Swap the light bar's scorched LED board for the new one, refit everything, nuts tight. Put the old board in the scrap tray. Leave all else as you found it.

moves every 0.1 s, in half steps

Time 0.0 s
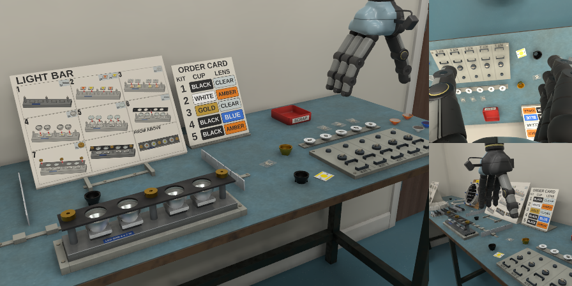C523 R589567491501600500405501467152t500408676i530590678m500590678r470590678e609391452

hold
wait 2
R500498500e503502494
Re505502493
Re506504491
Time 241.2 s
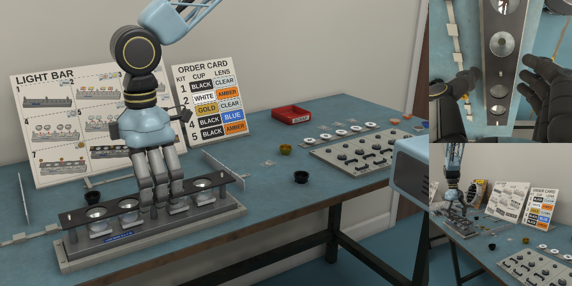C523 R463603438501600498547498412070t500452676i530545678m500545678r470545678e555471465

R521452530500528500500
R526472541498536500500
R524488536498532500500
R516496525500522500500
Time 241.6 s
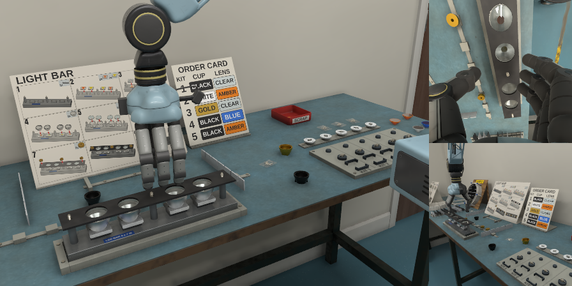C523 R467596445500600497526497404070t500452676i530545678m500545678r470545678e562464465

hold
hold
hold
hold
Rt500498501i500504501m500503501r500505501
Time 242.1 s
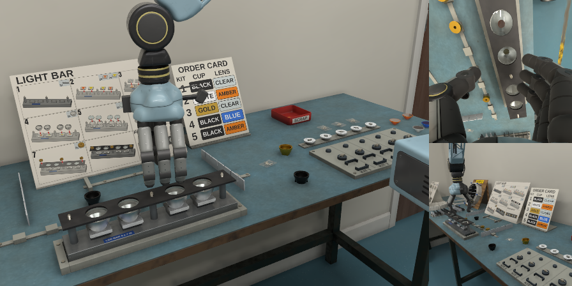C523 R468596446500600498522498403070t500452676i530545678m500545678r470545678e563464465

Rt500487504i500519501m500513503r500519501
Rt500471504i500553494m500529503r500553495
Rt500461500i500563486m500538500r500562486
Rt500470498i500550484m500532497r500550484
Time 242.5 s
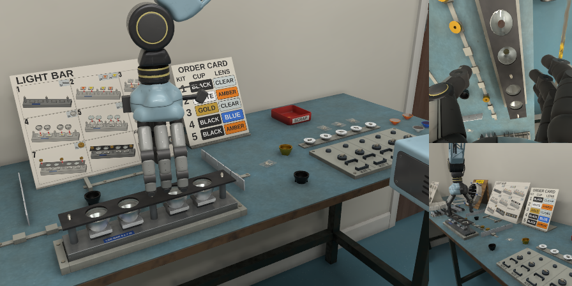C523 R468596446500600498522498403121t500428680i530591676m500572682r470591676e563464465

Ri500527486r500527486
Rt500490497i500514490r500513491
Ri500511492r500510492
hold
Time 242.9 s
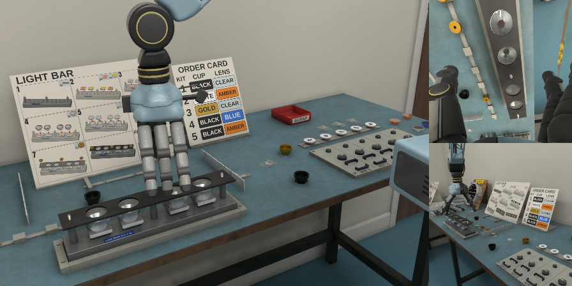C523 R468596446500600498522498403152t500409677i530621660m500590679r470620661e563464465

R505500509500516500500t500502499m500497499r500505496
R515500523500542500500t500507500m500494500e511490498
R523500534500564500500t500510499m500491499
R528500541500578498500t500510499m500490499
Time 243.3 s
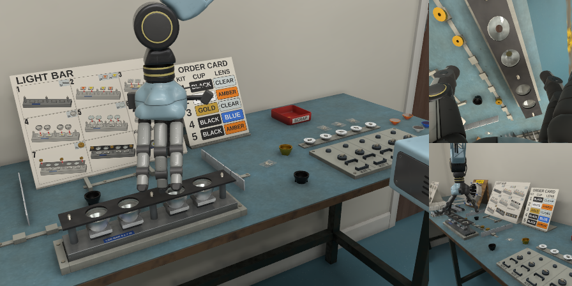C523 R471596451500600498495498400146t500414677i530624658m500583679r470625657e565461464

R529500545500586498500t500509499m500490499
R529502545500588500500t500508500m500490500
R529500547500588500500t500507500m500490500
R529500545500588498500t500507500m500489500
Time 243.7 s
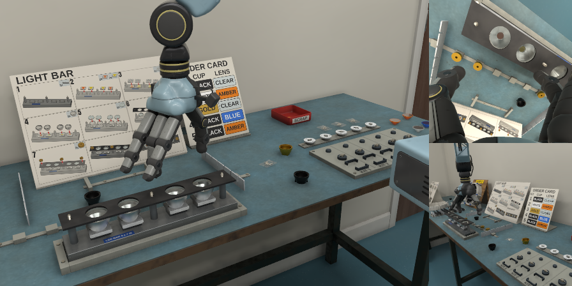C523 R477597460499600499435498424123t500424676i530624658m500571678r470625657e567455459

R529500545500588498500t500507500m500488500
R531500548500588498500t500507499m500488500
R529500545500586498500t500507499m500488500
R529500545500586498500t500508499m500489500
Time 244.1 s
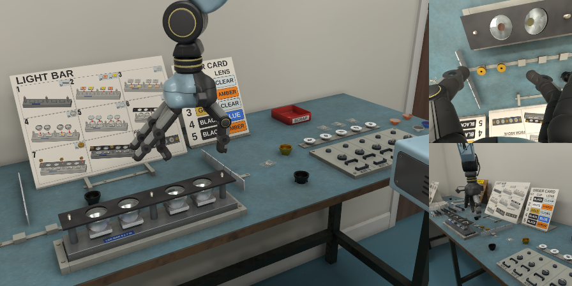C523 R483597470499600499402499481101t500432676i530624658m500556678r470625657e568450453

R527502543500582498500t500508500m500489500
R526502541500576500500t500509500m500488500
R522502538500568500500t500510500m500488500
R521504532500560498500t500510500m500488500e499498494
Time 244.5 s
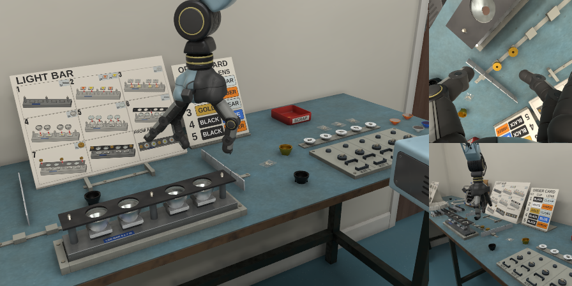C523 R489597479499600500408500538078t500441676i530624658m500543678r470625657e567448450

R516508527500552498500t500510500m500488500
R515516523500542500500t500510500m500490500
R512526516500532500500t500511500m500495500
R508540511500524500500t500511500m500497500
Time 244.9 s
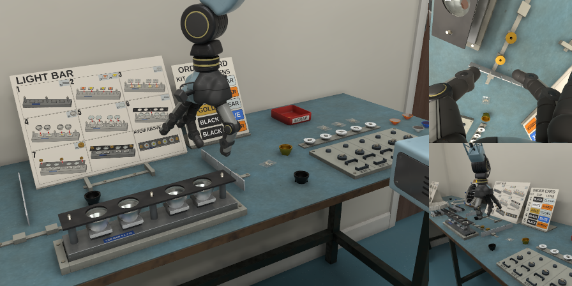C523 R492601484500600500425500566055t500453676i530624658m500531678r470625657e566449450

R505552507500514500500t500512500
R503558505t500512500
R502556500t500501500m500496500r500499501
R500546500t500503499i500498501m500492498r500496503
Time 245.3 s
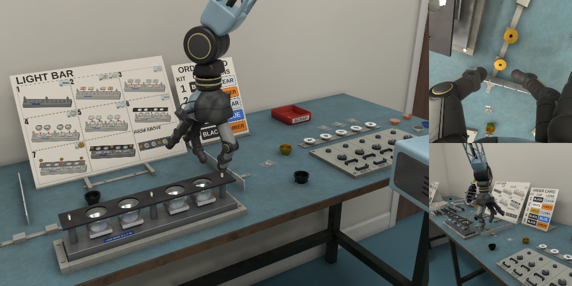C523 R493612485500600499430500571042t500464676i530624658m500529678r470625657e561455453

R500530500t500502500i500501499m500501500r500499500
R500512500t500501500m500501500r500501499
Rt500504500i500503497m500498500r500501500
Rt500500501i500503497m500502501r500502499
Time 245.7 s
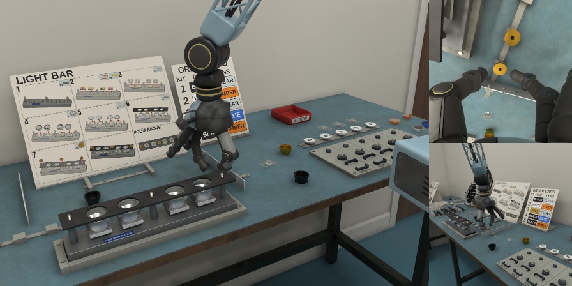C523 R493616485500600500429500571039t500465676i530622660m500527677r470625657e559458454

hold
R500508500t500502500i500505496
R500520500
R500526500
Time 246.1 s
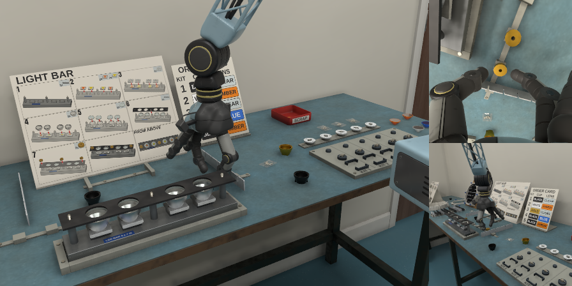C523 R493618485500600500429500571039t500466676i530624658m500529678r470625657e558459455

R500520500i500501499
R500512500
hold
hold
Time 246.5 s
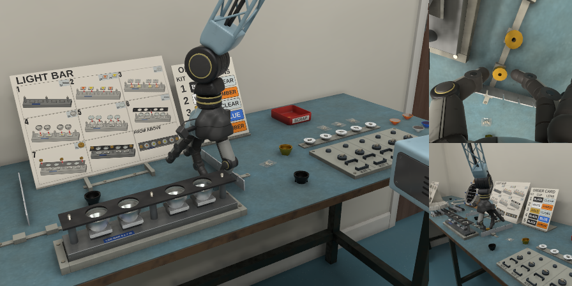C523 R493621485500600500429500571038t500467676i530625657m500529678r470625657e557461455

hold
Rt500501500m500498500
Rt500505500m500495500
Rt500508500m500495500
Rt500510500m500495500
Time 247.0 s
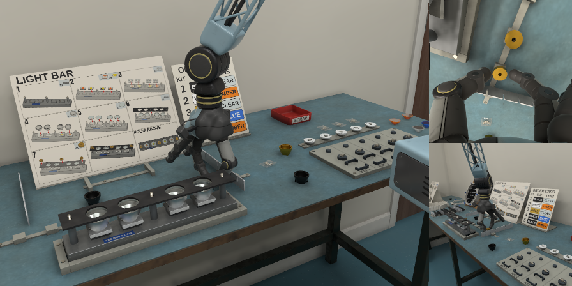C523 R493621485500600500429500571029t500472676i530625657m500525678r470625657e557461455

Rt500505500m500495500
Rt500505500m500495500
Rt500505498i500498502m500491497r500499501
Rt500513495i500494505m500480491r500496504
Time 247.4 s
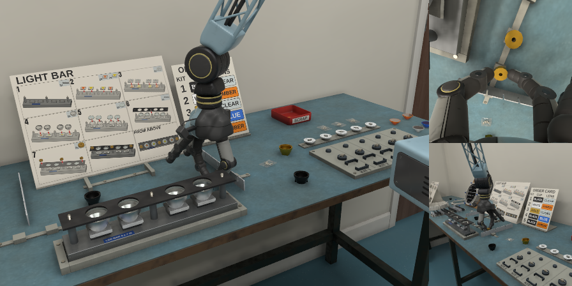C523 R493621485500600500429500571021t500477676i530624658m500521678r470624657e557460455

R500496500t500518492i500493506m500471486r500492507
R500478500t500517493i500493506m500474488r500491507
R500454500t500519493i500492506m500471488r500492506
R500426500t500519493i500492506m500470487r500492506
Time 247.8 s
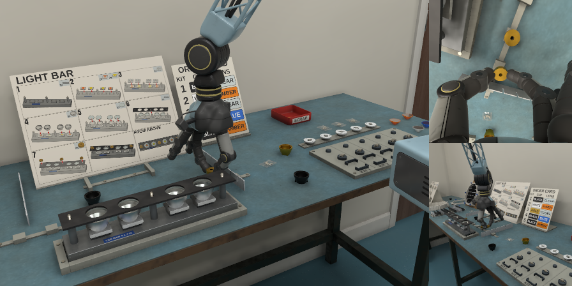C523 R493615485500600500429500571019t500478675i530615665m500520677r470614666e559458454

R500408498500496500500i500492506r500492505
R503416492500474500500i500492505r500492505
R504438487500446498500t500517493m500472487r500493504
R505464481500422498500t500516493i500497502m500473488r500493504
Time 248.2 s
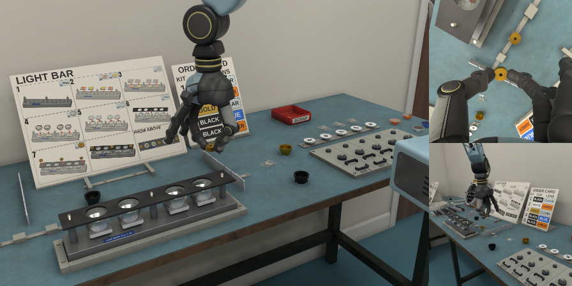C523 R493600483500600500417500555019t500478675i530606671m500520678r470606671e567448450

R504480474500404500500t500516494i500496502m500474489r500493504
R507490471500398500500
R507492471500398500500t500515494i500497502r500496502
R507494471500396500500i500496502m500475489r500497501e533506536
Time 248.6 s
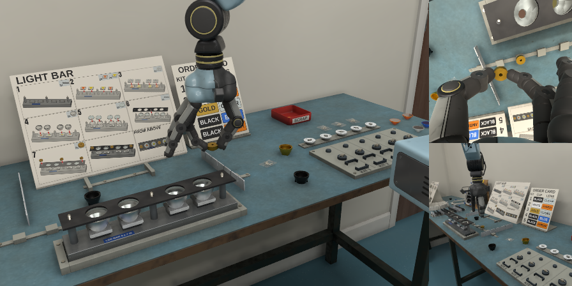C523 R494597476500600500403500475019t500478675i530603673m500520678r470599675e574447455

R507496471500396500500
R506498473500398500500i500499500r500497501
R507500471500398500500i500499500r500497501
R507498471500398500500i500498501
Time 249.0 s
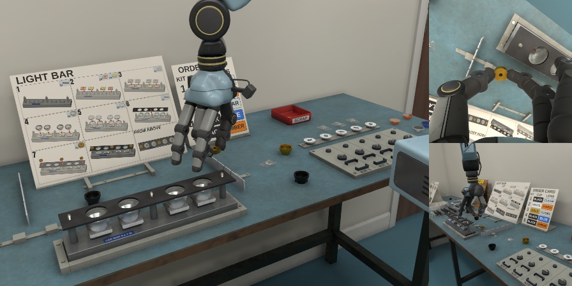C523 R496596470500600501448501414019t500478675i530600674m500520678r470595676e580449462

R506500473500398500500
R506500473500398500500i500496501
R506498473500396500500
R507500471500396500500
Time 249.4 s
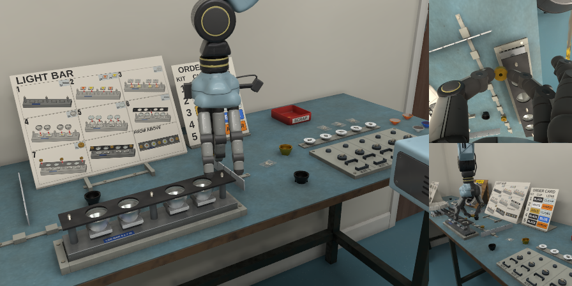C523 R497596464500600501523500403019t500478675i530595676m500520678r470595676e585453468

R507500471500398500500e522530540
R507500471500398500500
R506500473500400502500
R505500472500408502500
